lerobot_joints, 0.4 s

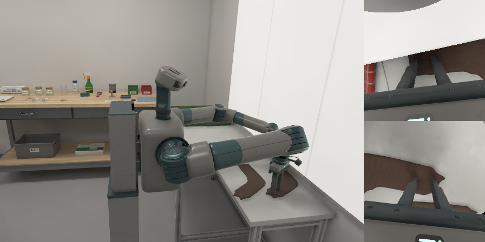R joints 103 6 -123 79 111 -63 122, 660 4 795, 0 0 -100, -85 -53 0, 39. L joints 89 30 -100 68 82 -64 35, 824 242 797, 31 -3 -95, -10 -100 0, 40. Torso joints 606. Base. Camera -87 -1003 1536, 21 93 -31, 98 -21 4
{"right_j1.pos": 103.0, "right_j2.pos": 5.9, "right_j3.pos": -122.9, "right_j4.pos": 78.6, "right_j5.pos": 110.6, "right_j6.pos": -62.8, "right_j7.pos": 122.2, "right_grip.pos": 31, "left_j1.pos": 88.7, "left_j2.pos": 30.0, "left_j3.pos": -100.2, "left_j4.pos": 67.7, "left_j5.pos": 82.5, "left_j6.pos": -64.2, "left_j7.pos": 35.3, "left_grip.pos": 31, "t1.pos": 605.7, "forward.pos": 0.0, "left.pos": 0.0, "turn_left.pos": 0.0}

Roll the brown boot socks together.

{"right_j1.pos": 102.6, "right_j2.pos": 5.8, "right_j3.pos": -123.0, "right_j4.pos": 78.4, "right_j5.pos": 110.4, "right_j6.pos": -62.6, "right_j7.pos": 122.1, "right_grip.pos": 31, "left_j1.pos": 88.5, "left_j2.pos": 29.8, "left_j3.pos": -100.3, "left_j4.pos": 67.3, "left_j5.pos": 82.5, "left_j6.pos": -64.1, "left_j7.pos": 35.2, "left_grip.pos": 31, "t1.pos": 605.5, "forward.pos": 0.0, "left.pos": -0.1, "turn_left.pos": 0.0}
